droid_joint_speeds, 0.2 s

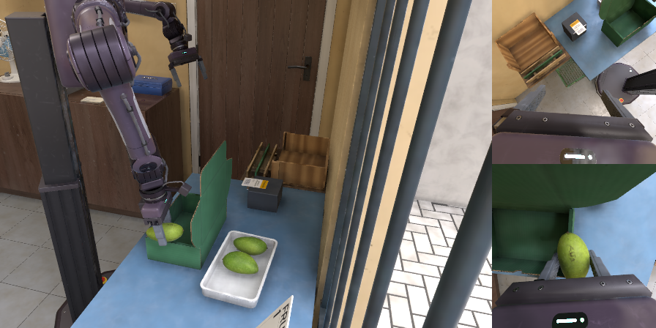R joints 10 90 -87 124 -6 -35 116, 172 -350 119, 15 -3 -99, -39 -92 -4, 55. L joints 94 98 -100 129 -59 10 46, 383 287 369, 26 -43 -86, -95 -29 -14, 110. Torso joints 907. Base. Camera 95 -1191 767, 30 84 -46, 95 -32 4

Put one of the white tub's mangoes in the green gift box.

[0.23, -0.55, 0.28, 0.10, -0.67, -0.63, 0.27, 0.53, 0.00, 0.01, 0.00, 0.00, 0.00, 0.00, 0.00, 0.00, 0.000, 0.000, 0.000, 0.00]
